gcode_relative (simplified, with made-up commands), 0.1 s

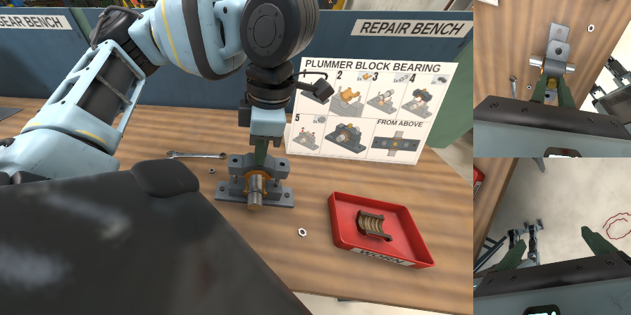R 310 -381 255, 0 0 -100, 0 -100 0, 110. L 381 193 165, 0 0 -100, -77 -64 0, 22. Base. Head 46 47. Camera 186 58 403, 47 50 -73, 72 -69 0

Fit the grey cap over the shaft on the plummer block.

T2 G91 G1 X-0.2 Y-0.4 Z-1.7 A0.0 B0.0 C0.0 S0.4
